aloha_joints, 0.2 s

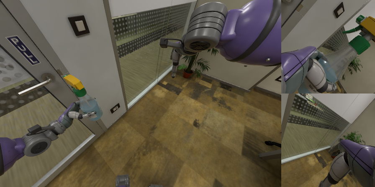R joints 128 48 -96 120 54 -84 85, 537 -149 355, 17 -3 -98, 97 -17 18, 96, tips 15 -12 123, 21 105 124, 4 106 126, -12 107 122. L joints 6 81 -31 115 66 31 77, 416 235 202, 34 -93 -14, -94 -34 0, 61, tips 15 -11 124, 21 -89 127, 4 -86 125, -13 -88 121. Torso joints 455. Base. Head 0 48. Camera 155 0 589, 67 0 -74, 0 -100 0
[0.103, 1.408, -0.533, 2.007, 1.153, 0.536, 1.340, 0.64, 0.015, -0.011, 0.124, 0.021, -0.089, 0.127, 0.004, -0.086, 0.125, -0.013, -0.088, 0.121, 2.233, 0.835, -1.676, 2.098, 0.944, -1.461, 1.479, 1.00, 0.015, -0.012, 0.123, 0.021, 0.105, 0.124, 0.004, 0.106, 0.126, -0.012, 0.107, 0.122, 0.455, 0.000, 0.000, 0.000, 0.000, 0.839]

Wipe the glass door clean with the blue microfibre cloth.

[0.097, 1.415, -0.531, 2.010, 1.160, 0.542, 1.336, 0.48, 0.019, -0.060, 0.107, 0.021, -0.067, 0.127, 0.005, -0.065, 0.120, -0.012, -0.080, 0.121, 2.234, 0.833, -1.676, 2.100, 0.945, -1.465, 1.481, 1.00, 0.015, -0.012, 0.123, 0.021, 0.105, 0.125, 0.004, 0.106, 0.125, -0.013, 0.106, 0.122, 0.455, 0.012, -0.026, -0.072, 0.000, 0.837]
